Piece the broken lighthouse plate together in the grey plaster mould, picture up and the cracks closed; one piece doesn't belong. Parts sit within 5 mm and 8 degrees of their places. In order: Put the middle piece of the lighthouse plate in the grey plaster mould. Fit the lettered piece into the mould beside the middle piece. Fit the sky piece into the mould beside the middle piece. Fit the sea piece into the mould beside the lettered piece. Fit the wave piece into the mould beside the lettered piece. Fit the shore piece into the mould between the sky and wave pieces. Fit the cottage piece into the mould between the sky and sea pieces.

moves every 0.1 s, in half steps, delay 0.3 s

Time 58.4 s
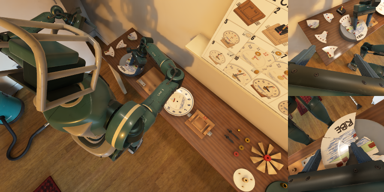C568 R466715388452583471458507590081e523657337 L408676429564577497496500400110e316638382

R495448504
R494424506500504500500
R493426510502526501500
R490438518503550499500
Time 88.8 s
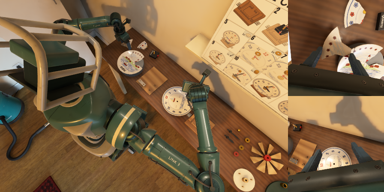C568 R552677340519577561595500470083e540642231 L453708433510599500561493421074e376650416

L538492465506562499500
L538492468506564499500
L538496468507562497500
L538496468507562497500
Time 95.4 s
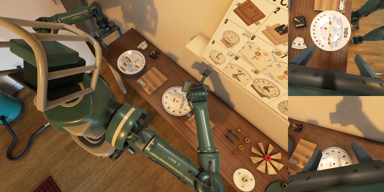C568 R552677340519577561595500470083e540642231 L438683415529592472421506438110e352643411

L430480532489450488500
L433484532490450486500
L437488532491450484500
L448494527493454486500
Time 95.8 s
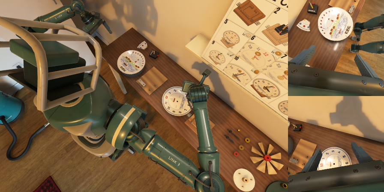C568 R552677340519577561595500470083e540642231 L423677421545586476449503414110e334642401

L462500520495462489500
L478506512497474493500
L491508506499484494500
hold
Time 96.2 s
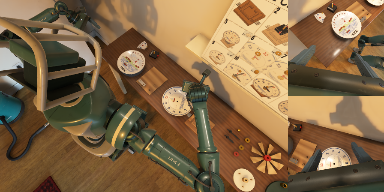C568 R552677340519577561595500470083e540642231 L411675427560579490482501402110e320639387

hold
hold
L500500500
hold
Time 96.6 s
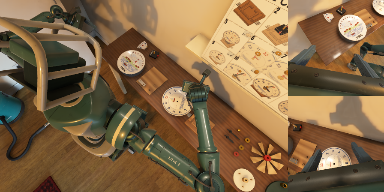C568 R552677340519577561595500470083e540642231 L407676428564577498496500400110e316638382

hold
hold
hold
hold
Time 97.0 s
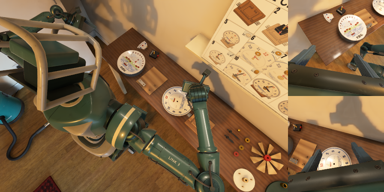C568 R552677340519577561595500470083e540642231 L407676428564577497496500400110e316638382

hold
hold
hold
hold
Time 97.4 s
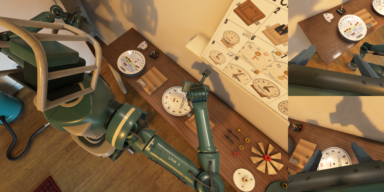C568 R552677340519577561595500470083e540642231 L407676428564577497496500400110e316638382

done
